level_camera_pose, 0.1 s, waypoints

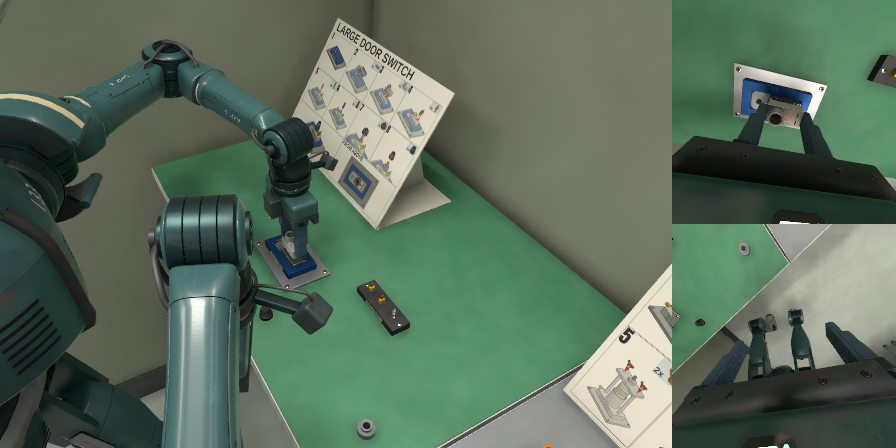R -98 493 316, 0 100 0, 6 0 -100, 110. L -70 663 724, 0 100 0, 49 0 -87, 46. Base. Camera 721, 1 65 76, 100 -1 0
R475623329500600500506500400110 L482666431500600500549500413046 B500500500

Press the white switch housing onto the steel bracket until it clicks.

L482666431500600499548500412035
